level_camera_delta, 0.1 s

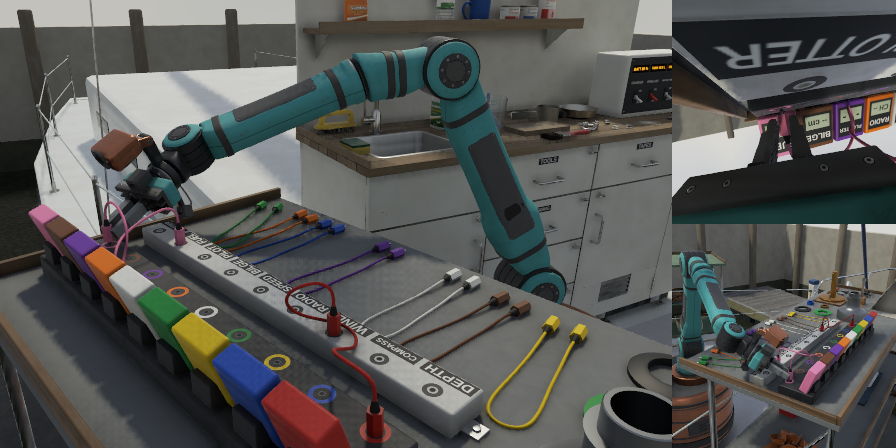R -395 375 915, -45 45 -77, 86 0 -51, 16. Camera 436, 0 37 93, 100 0 0

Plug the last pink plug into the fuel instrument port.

R499515499500500500484
